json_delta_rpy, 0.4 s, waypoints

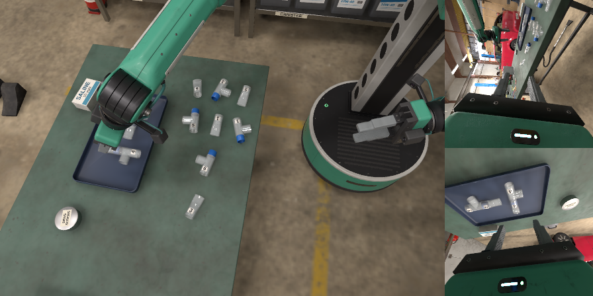R 580 -871 134, 1 -50 -87, 100 -2 2, 62. L 475 -303 138, 31 -93 -20, -6 19 -98, 41. Camera 831 -527 732, -40 -12 -91, -19 98 -4

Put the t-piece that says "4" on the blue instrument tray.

{"done": true}
